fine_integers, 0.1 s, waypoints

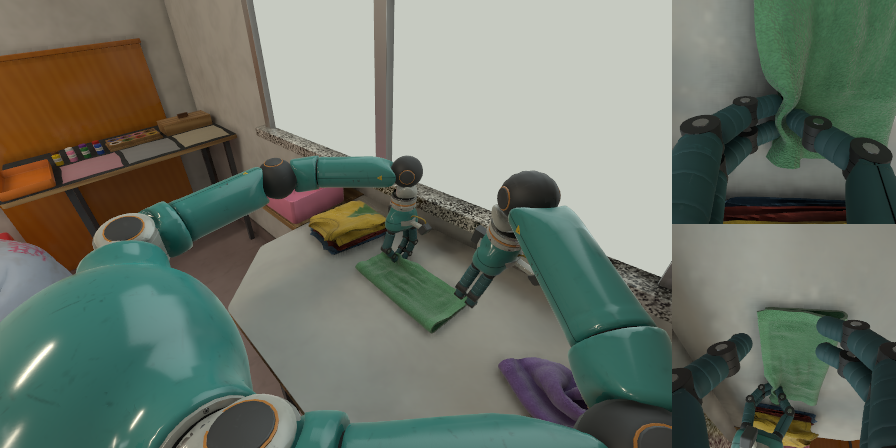R 579 -195 126, 14 23 -96, -99 0 -14, 50, tips 0 -34 145, 12 33 147, -12 33 146. L 629 50 24, -9 0 -100, -99 7 9, 3, tips 0 11 144, 12 -9 145, -12 -9 145. Base. Camera 106 -402 598, 49 67 -56, 77 -63 -8
57904,-19512,12569,-20460,20214,879,5015,0,-3405,14547,1151,3314,14668,-1152,3325,14646,62906,4988,2370,20883,-22511,-962,253,0,1055,14359,1152,-889,14537,-1151,-926,14515,0,0,0

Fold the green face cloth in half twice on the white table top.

57910,-19511,12553,-20424,20325,756,5046,0,-3476,14548,1152,3332,14596,-1151,3309,14569,62848,4963,2911,20882,-22511,-957,0,0,455,14153,1151,-470,14398,-1151,-588,14402,-6,-6,0
